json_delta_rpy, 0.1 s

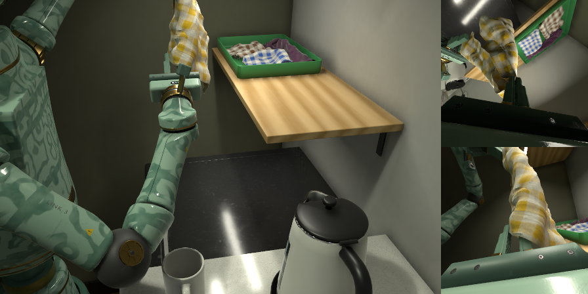R 419 116 434, 6 91 42, 100 -7 0, 15. L 442 177 623, 68 0 -73, 58 61 54, 2. Base. Camera 348 -768 679, 18 86 -48, 98 -21 -1

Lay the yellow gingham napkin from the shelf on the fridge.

{"right": {"position": {"x": 0.8, "y": -0.1, "z": 1.1}, "grip": 0.00}, "left": {"grip": 0.00}}
